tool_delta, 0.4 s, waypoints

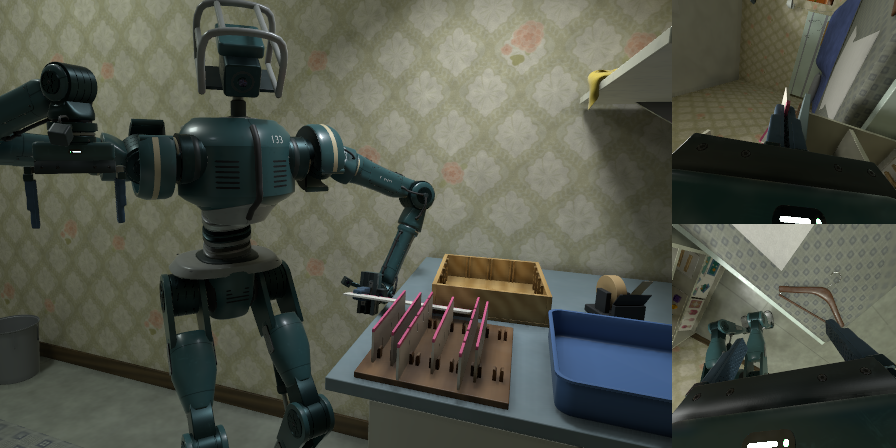R -413 131 748, 0 100 0, -86 0 -52, 110. L 62 376 1112, -37 -25 -90, -10 97 -23, 3. Base. Camera 1180, 0 18 98, 100 -2 0

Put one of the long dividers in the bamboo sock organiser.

R500500500 L487400530473531497497 B500500500
